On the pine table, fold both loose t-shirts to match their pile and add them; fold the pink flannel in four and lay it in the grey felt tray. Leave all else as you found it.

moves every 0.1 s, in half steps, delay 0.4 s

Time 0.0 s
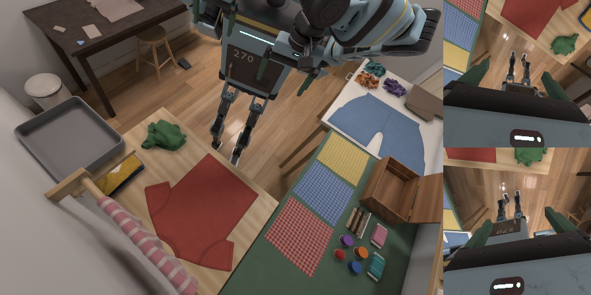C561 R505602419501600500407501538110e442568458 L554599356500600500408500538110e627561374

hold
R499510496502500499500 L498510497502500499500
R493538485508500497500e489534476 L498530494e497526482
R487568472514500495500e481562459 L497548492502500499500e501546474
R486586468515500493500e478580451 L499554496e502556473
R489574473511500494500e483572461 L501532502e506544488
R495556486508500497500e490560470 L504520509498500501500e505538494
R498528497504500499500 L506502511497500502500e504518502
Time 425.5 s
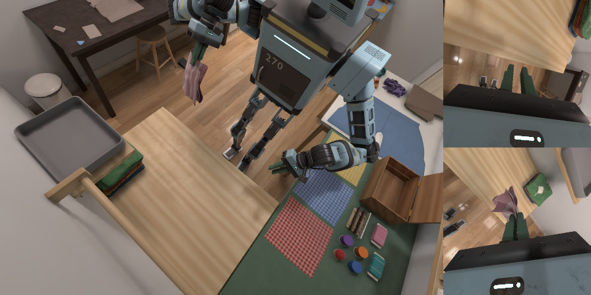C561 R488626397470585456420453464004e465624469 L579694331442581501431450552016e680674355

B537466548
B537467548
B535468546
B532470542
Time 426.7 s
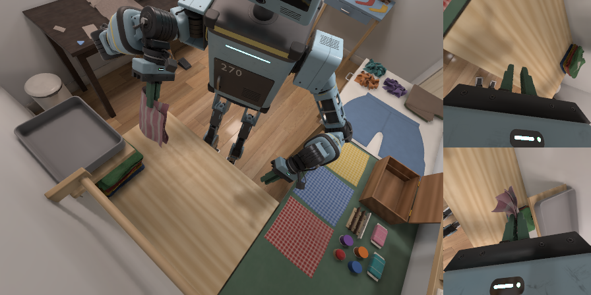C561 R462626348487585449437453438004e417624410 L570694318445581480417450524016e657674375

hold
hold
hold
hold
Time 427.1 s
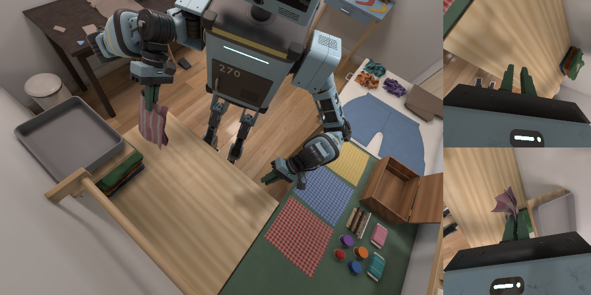C561 R463626347487585448438453438004e416624409 L571694318445581480417450524016e657674375

hold
hold
hold
hold
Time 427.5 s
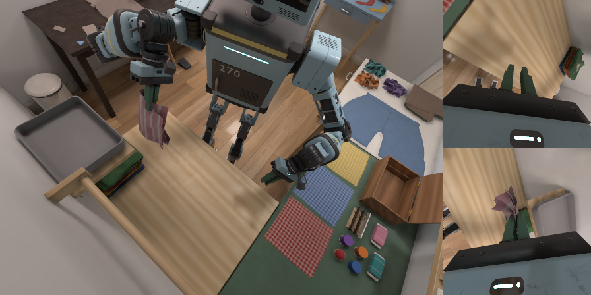C561 R462626347488585448438453438004e416624409 L571694318445581480417450524016e657674375

hold
hold
hold
hold
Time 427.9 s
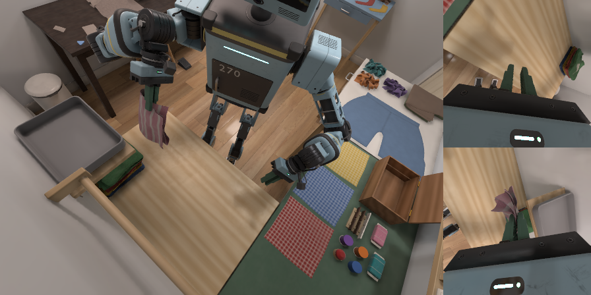C561 R462626347488585448438453438004e416624409 L571694318445581480417450524016e657674375

hold
hold
hold
hold
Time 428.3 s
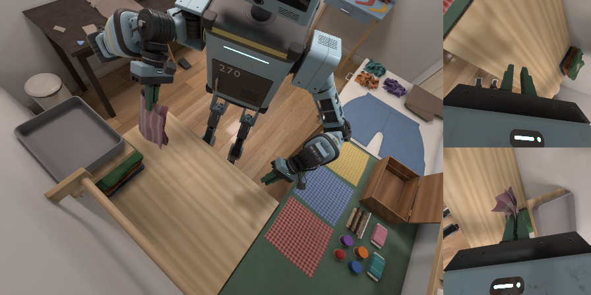C561 R462626347488585448438453438004e416624409 L571694318445581480417450524016e657674375

hold
hold
hold
hold
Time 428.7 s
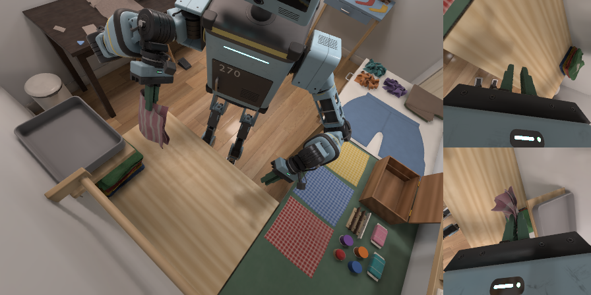C561 R462626347488585448438453438004e416624409 L571694318445581480417450524016e657674375

R497488500502504499500e498482501
R495476496502508496500e495462504
R492464496504512495500e497452502
R489460496505514494500e501448502
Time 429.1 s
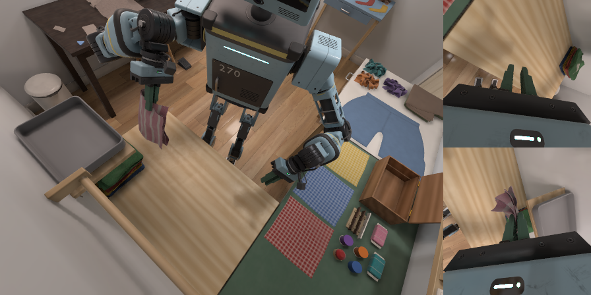C561 R462626347488585448438453438004e416624409 L571694318445581480417450524016e657674375

R488452494505514494500e504444502
R487452492504516492500e506446501
R487452492506520491500e506446501
R485452494506520491500e510446500
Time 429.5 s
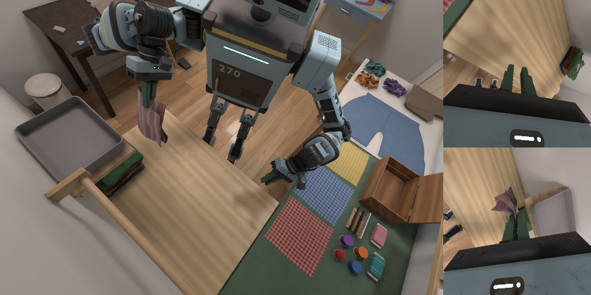C561 R461619346486586452431457442004e416615410 L571693318445581480417450524016e657674375

R484456492506520491500e511446504
R483462491506522491500e509454506
R479470489503524490500e508460507
R479474489499524488500e506462511
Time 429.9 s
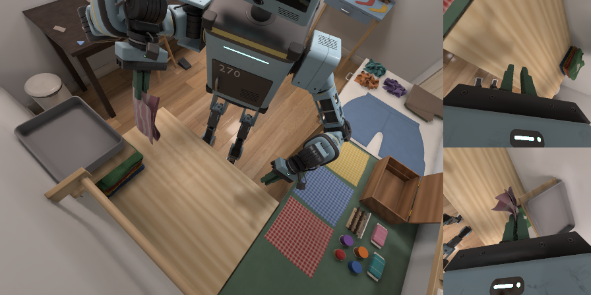C561 R458609344486589457421463450004e417603410 L571694318445581480417450524016e657674375

R476476485498526487500e504466515
R473480485496530485500e502474513
R471482482495532484500e502476513
R469484479495532484500e502478513
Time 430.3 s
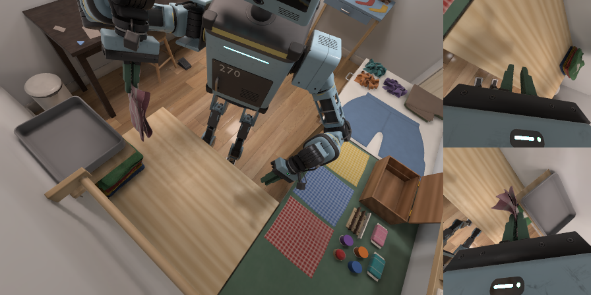C561 R453602342485591462411471464004e419594412 L571694318445581480417450524016e657674375

R467482480493532485500e505480506
R467486480495532486500
R467488480495532486500
R467490477495532484500
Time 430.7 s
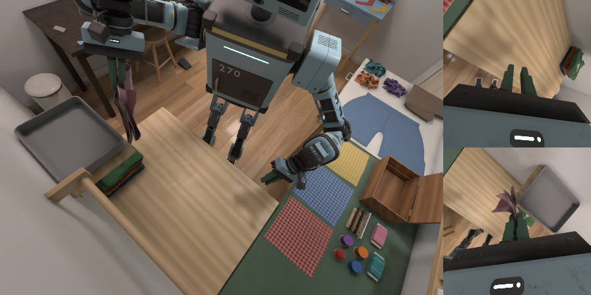C561 R447598338488592463403481486004e420588414 L571694318445581480417450524016e657674375

R467494477495530484500
R467498477496528485500
R467500477498526484500
R466502475497524482500
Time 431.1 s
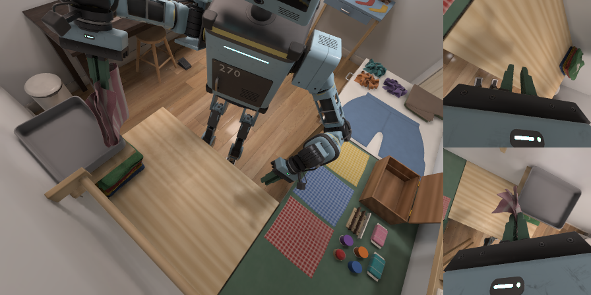C561 R440595333489592462401492510004e421587413 L571694318445581480417450524016e657674375

R463504475495524481500
R463504475497524482500
R465504474498522481500
R465506474498522481500
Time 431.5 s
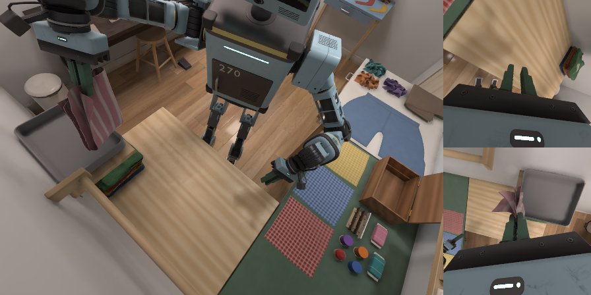C561 R433595328493592463405505530004e422588411 L571694318445581480417450524016e657674375

R466506475498522484500
R467506477496522485500
R471504479498518487500
R475506481499516488500
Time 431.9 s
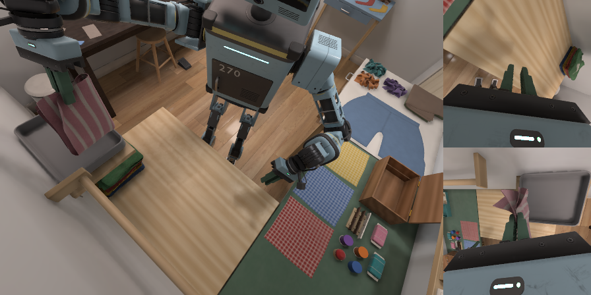C561 R425596322500593462413519545004e424589408 L571694318445581480417450524016e657674375

R478504484497514490500
R483504488498510491500
R491502494499506496500
hold
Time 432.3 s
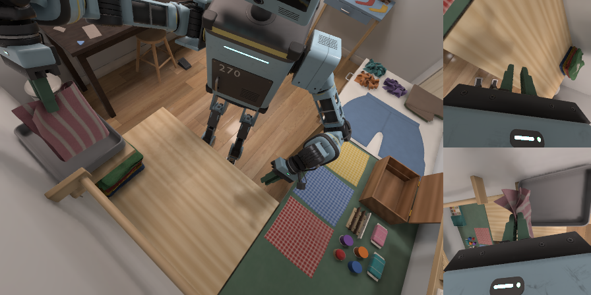C561 R419598318504592461422528557004e427589404 L571694318445581480417450524016e657674375

hold
hold
hold
hold
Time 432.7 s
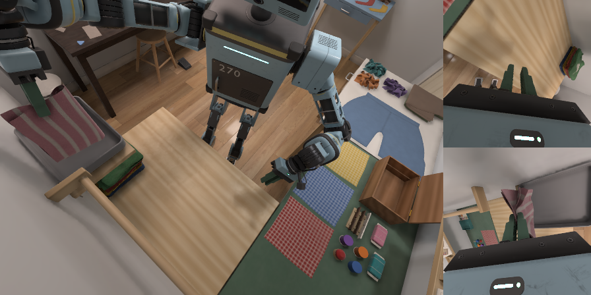C561 R417598316506591460427531560004e428589403 L571694318445581480417450524016e657674375

hold
hold
hold
hold
